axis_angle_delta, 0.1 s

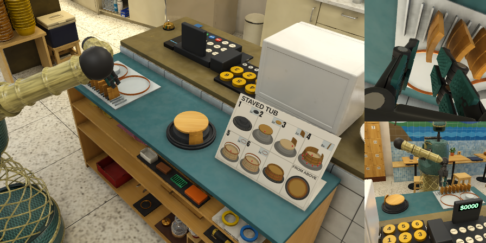R 688 -238 109, 30 -14 -94, 11 99 -11, 31. Camera -227 -1496 1052, 59 51 -62, 65 -76 0

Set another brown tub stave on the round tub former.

position: 0.1 0.2 -0.5; gripper: 2.4
